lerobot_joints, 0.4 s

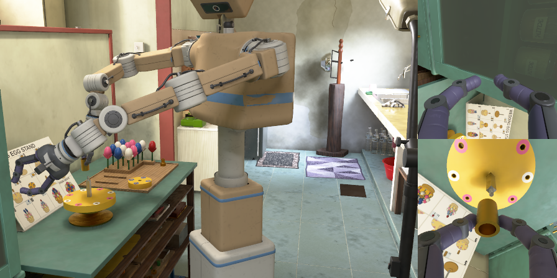R joints 80 39 -98 85 -63 -16 38, 481 -301 237, 26 2 -97, -9 100 0, 22, tips 0 -20 145, 0 19 145. L joints 77 11 -105 20 -13 24 -88, 720 186 332, 68 -47 -56, 50 -26 83, 16, tips 0 16 146, 0 -16 147. Torso joints 693. Base. Camera 733 1331 691, -42 -88 -23, -90 43 -1
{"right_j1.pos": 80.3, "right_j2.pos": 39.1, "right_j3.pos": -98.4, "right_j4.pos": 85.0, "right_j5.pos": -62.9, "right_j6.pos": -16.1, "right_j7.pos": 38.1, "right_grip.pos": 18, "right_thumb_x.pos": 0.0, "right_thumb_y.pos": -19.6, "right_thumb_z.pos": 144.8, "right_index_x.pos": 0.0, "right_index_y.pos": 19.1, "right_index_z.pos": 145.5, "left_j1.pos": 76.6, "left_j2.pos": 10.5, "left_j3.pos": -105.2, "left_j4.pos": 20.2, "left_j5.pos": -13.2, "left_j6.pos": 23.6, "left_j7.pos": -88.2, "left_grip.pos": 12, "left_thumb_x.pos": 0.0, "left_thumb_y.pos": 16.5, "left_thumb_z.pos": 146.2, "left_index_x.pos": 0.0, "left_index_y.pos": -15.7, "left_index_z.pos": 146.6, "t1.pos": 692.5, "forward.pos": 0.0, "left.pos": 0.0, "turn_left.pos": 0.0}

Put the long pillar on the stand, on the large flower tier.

{"right_j1.pos": 77.2, "right_j2.pos": 39.6, "right_j3.pos": -98.7, "right_j4.pos": 85.7, "right_j5.pos": -59.3, "right_j6.pos": -18.0, "right_j7.pos": 37.3, "right_grip.pos": 6, "right_thumb_x.pos": 0.0, "right_thumb_y.pos": 10.5, "right_thumb_z.pos": 128.7, "right_index_x.pos": 0.0, "right_index_y.pos": -24.3, "right_index_z.pos": 118.4, "left_j1.pos": 76.6, "left_j2.pos": 10.5, "left_j3.pos": -105.2, "left_j4.pos": 20.2, "left_j5.pos": -13.2, "left_j6.pos": 23.6, "left_j7.pos": -88.2, "left_grip.pos": 12, "left_thumb_x.pos": 0.0, "left_thumb_y.pos": 16.6, "left_thumb_z.pos": 146.2, "left_index_x.pos": 0.0, "left_index_y.pos": -15.9, "left_index_z.pos": 146.5, "t1.pos": 692.5, "forward.pos": 0.0, "left.pos": 0.0, "turn_left.pos": 0.0}
